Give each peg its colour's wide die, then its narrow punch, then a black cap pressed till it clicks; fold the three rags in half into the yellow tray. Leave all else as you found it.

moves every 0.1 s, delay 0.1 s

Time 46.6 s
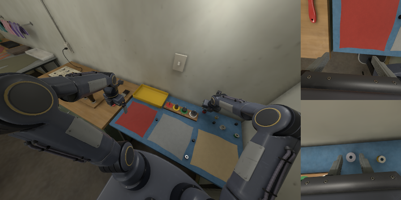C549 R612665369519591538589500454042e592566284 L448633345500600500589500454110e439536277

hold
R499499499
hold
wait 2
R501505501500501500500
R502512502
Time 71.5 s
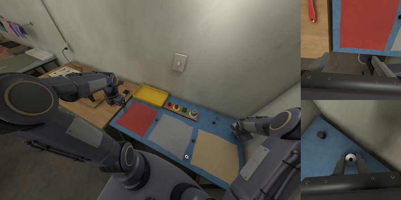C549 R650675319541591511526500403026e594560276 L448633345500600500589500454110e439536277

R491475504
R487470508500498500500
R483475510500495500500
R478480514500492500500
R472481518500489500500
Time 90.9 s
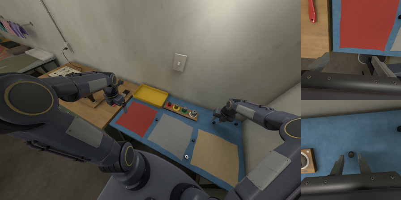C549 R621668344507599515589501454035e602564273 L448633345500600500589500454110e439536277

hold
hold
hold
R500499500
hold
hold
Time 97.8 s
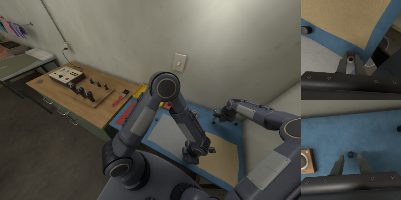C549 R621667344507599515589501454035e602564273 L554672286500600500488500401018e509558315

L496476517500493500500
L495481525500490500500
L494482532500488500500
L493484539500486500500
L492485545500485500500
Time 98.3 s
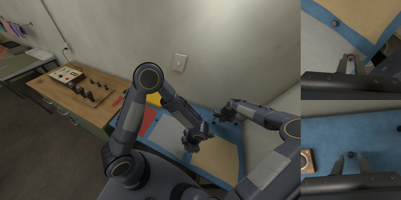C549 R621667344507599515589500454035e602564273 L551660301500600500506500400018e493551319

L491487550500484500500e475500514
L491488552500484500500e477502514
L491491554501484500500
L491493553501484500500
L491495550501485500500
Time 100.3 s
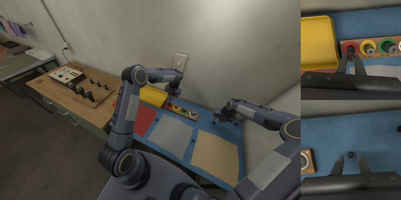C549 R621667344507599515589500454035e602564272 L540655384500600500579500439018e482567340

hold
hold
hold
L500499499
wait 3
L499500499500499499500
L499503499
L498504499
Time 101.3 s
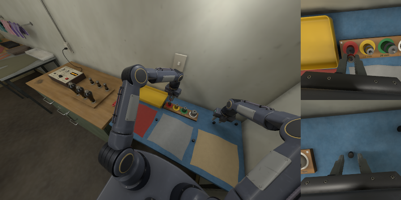C549 R621667344507599515589500454035e602564272 L540656384501600500580500440018e482567340

L498505498
L498505498
L499505499
L500505499500499500500
L500505499
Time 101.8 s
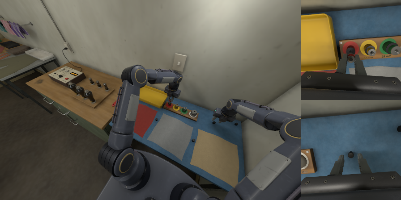C549 R621667344507599515589500454035e602564272 L540659384501600500580500440018e482568340

L499505499
L499505500
L499506499
L500506499
L499505499
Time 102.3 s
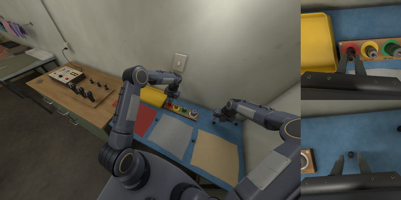C549 R621667344507599515589500454035e602564272 L539662384501600500580500440018e482569341

L499504500
L499505499
L500505499
L500505499
L499505499
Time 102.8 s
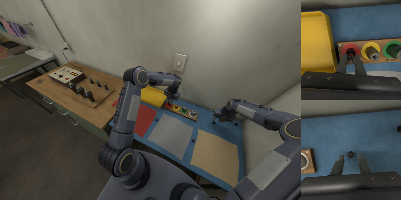C549 R621667344507599515589500454035e602564272 L540665384501600500580500440018e483571342

L499504499
hold
hold
L500500499500500500516
hold
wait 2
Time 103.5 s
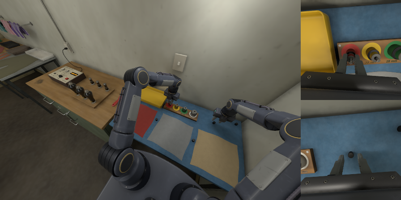C549 R621667344507599515589500454035e602564272 L540666384500600500580500441018e483571342

hold
hold
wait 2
L499487499500501500500
L498474498
L491470490501501500500
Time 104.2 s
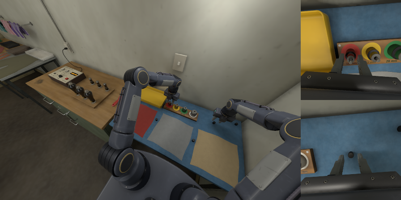C549 R621667344507599515589500454035e602564272 L539663384500600500580500440034e482569341

L483477481
L477488474
L475497470
L472503467
L471505466
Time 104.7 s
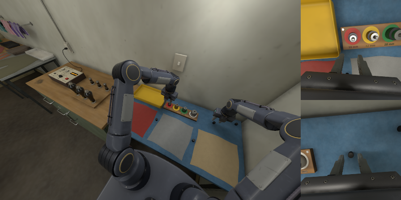C549 R621667344507599515589500454035e602564272 L530656372500600501580500439034e472557332

L471506466499500500500
L473507468
L477511472e486493492
L479516474e490497496
L482520477
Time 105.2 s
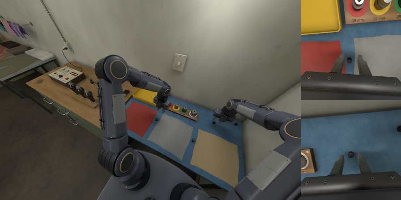C549 R621667344507599515589500454035e602564272 L517660358501600501580500439034e465551327

L485520482
L491513489
hold
hold
hold
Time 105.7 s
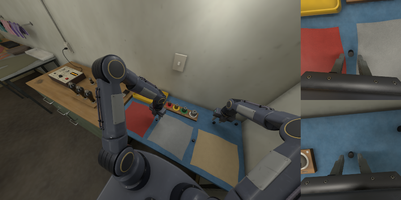C549 R621667344507599515589500454035e602564272 L511667350500600500580500439034e463551326

L500505499500500500496
L500510498
L499513498500501501500
L499512499
L499512499500500500500
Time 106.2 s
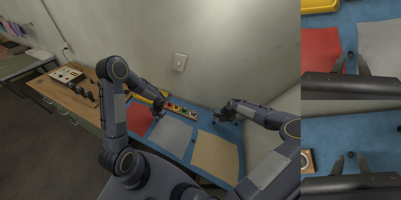C549 R621667344507599515589500454035e602564272 L511672350500600500579500439030e465552328

L500512499
L499507499
hold
L499499499
hold
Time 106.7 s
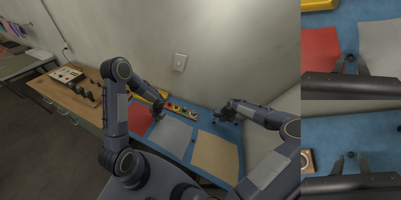C549 R621667344507599515589500454035e602564272 L511676350500600500579500439030e468555331

L500500499500500500470
hold
hold
hold
hold
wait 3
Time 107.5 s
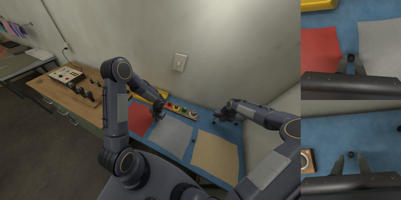C549 R621667344507599515589500454035e602564272 L511676350500600500579500439017e468555331

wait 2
L501486502
L503474505
L506469508
L510473512
L515475518
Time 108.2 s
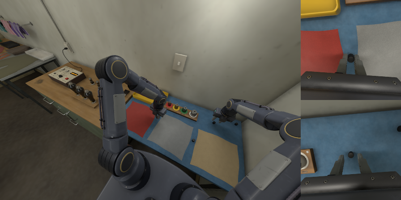C549 R621667344507599515589500454035e602564273 L513666352500600500579500439017e464551327

L520478524
L524481529
L527484531
L529488532
L527493531
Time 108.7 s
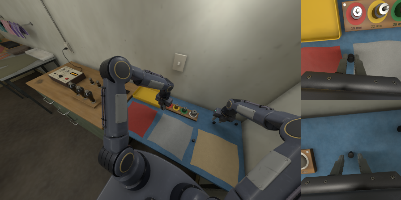C549 R621667344507599515589500454035e602564272 L524657365500600500579500439017e469554330

L525498530
L523500528e519523517
L521501525
L518502522
L511501513
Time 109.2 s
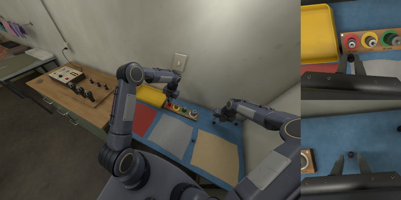C549 R621667344507599515589500454035e602564272 L537655381500600499579500439017e479564338

L504500504
hold
L499499499
hold
L499501500
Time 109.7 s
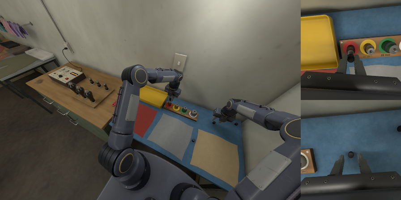C549 R621667344507599515589500454035e602563272 L540656384500600500579500439017e482567340

L499502499
L499502499
L499503499
L499504499
L499504499
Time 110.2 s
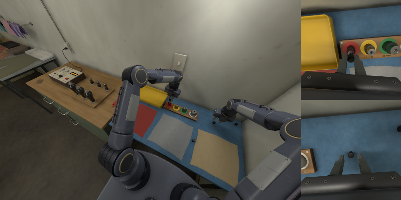C549 R621667344507599515589500454035e602564272 L539658384500600500579500439017e482568340

L499503499
L500503499
L500504499
L499505499
L499504499
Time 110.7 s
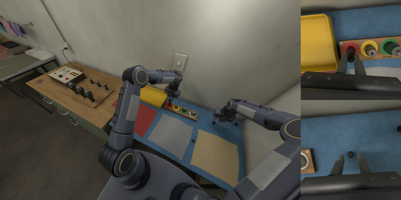C549 R621667344507599515589500454035e602564272 L539660384500600500579500439017e482569341

L499503499
L499503499
L499502499
L499499499
hold
hold
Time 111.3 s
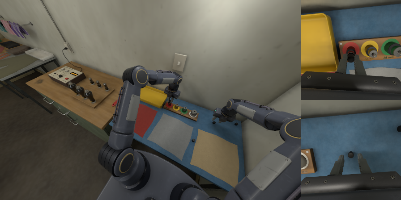C549 R621667344507599515589500454035e602564272 L539661384500600500579500439017e482569341

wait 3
L500501499
L500504499
L500507499
L499509499
L499512499
L499513499
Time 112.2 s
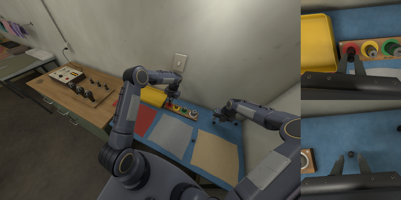C549 R621667344507599515589500454035e602564273 L540661385500600500579500439017e483569342

L499513499
hold
L499513499
L499513499
L499513499
L499513499
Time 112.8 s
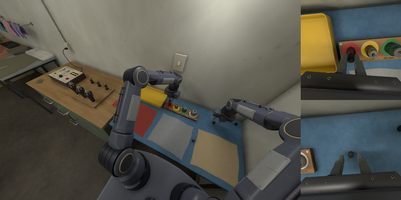C549 R621667344507599515589500454035e602564273 L540661385500600500579500439017e483570342

hold
hold
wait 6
L499510499
L499508499
L499507499
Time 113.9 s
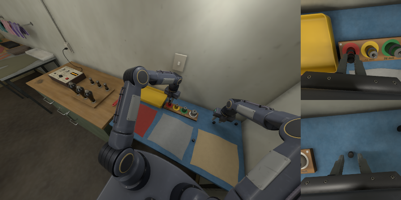C549 R621667344507599515589500454035e602564273 L540662385500600500579500439017e483570342

L499505499
hold
hold
L499503499
L499501499
L499500499
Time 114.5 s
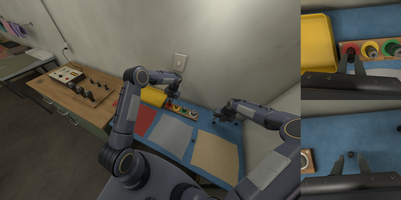C549 R621667344507599515589500454035e602564272 L540662384500600500579500439017e483569341

L499498499
hold
hold
L499498499500500500514
hold
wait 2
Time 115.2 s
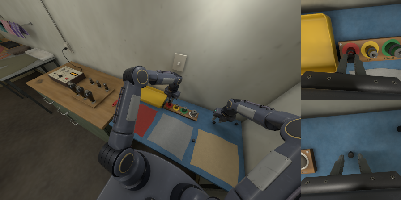C549 R621667344507599515589500454035e602563272 L539662384500600500579500439017e483569341

hold
hold
hold
hold
hold
L500489497
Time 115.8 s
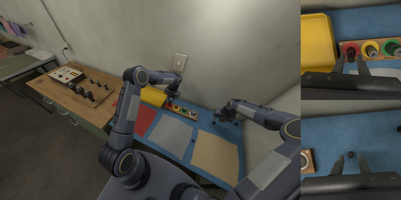C549 R621667344507599515589500454035e602563272 L539661384500600500579500439031e483569341

L501479493
L503477481
L504485470
L508492464500502500500
L511497462500503500500
